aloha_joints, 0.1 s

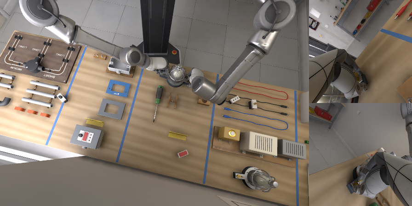R joints 68 43 -113 105 -1 2 51, 465 13 892, 8 23 -97, -15 97 21, 6, tips 16 34 135, 17 66 135, 6 47 81, -11 43 72. L joints 67 37 -97 63 -66 87 9, 517 166 866, -8 -23 -97, 95 -32 0, 11, tips 15 -31 133, 17 -69 135, 7 -49 68, -11 -46 60. Torso joints 854. Base. Camera 865 -52 1675, -27 2 -96, 2 100 2
[1.163, 0.638, -1.701, 1.102, -1.146, 1.512, 0.164, 0.11, 0.015, -0.031, 0.133, 0.017, -0.069, 0.135, 0.007, -0.049, 0.068, -0.011, -0.046, 0.060, 1.186, 0.748, -1.970, 1.832, -0.009, 0.028, 0.886, 0.06, 0.016, 0.034, 0.135, 0.017, 0.066, 0.135, 0.006, 0.047, 0.081, -0.011, 0.043, 0.072, 0.854, 0.000, 0.000, 0.000]

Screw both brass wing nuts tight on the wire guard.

[1.162, 0.639, -1.701, 1.101, -1.147, 1.512, 0.163, 0.00, 0.020, -0.072, 0.114, 0.025, -0.027, 0.113, 0.007, -0.049, 0.068, -0.011, -0.045, 0.061, 1.151, 0.758, -1.935, 1.852, 0.000, -0.023, 0.906, 0.03, 0.016, 0.037, 0.135, 0.016, 0.066, 0.135, 0.006, 0.047, 0.081, -0.011, 0.043, 0.072, 0.854, 0.000, 0.000, 0.000]
